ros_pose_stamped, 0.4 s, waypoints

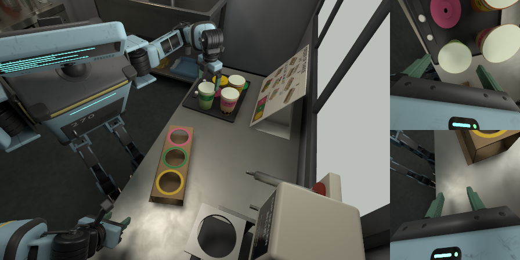R 507 -144 72, -31 49 -82, 84 54 0, 55. L 279 488 160, 0 0 -100, 100 -8 0, 110. Base. Camera 801 -117 751, -45 46 -77, 69 73 3
right_pose: {position: {x: 0.5072, y: -0.1441, z: 0.0720}, orientation: {x: -0.457, y: -0.836, z: -0.146, w: 0.266}}
right_gripper: {position: 0.0545}
left_pose: {position: {x: 0.2794, y: 0.4879, z: 0.1604}, orientation: {x: -0.735, y: -0.678, z: -0.002, w: 0.001}}
left_gripper: {position: 0.1100}
base: {forward: 0.0000, left: 0.0000, turn_left: 0.000}

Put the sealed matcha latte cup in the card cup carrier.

right_pose: {position: {x: 0.5075, y: -0.1438, z: 0.0724}, orientation: {x: -0.457, y: -0.836, z: -0.147, w: 0.266}}
left_pose: {position: {x: 0.2798, y: 0.4861, z: 0.1155}, orientation: {x: -0.733, y: -0.680, z: -0.001, w: -0.001}}
base: {forward: -0.0001, left: -0.0001, turn_left: 0.000}
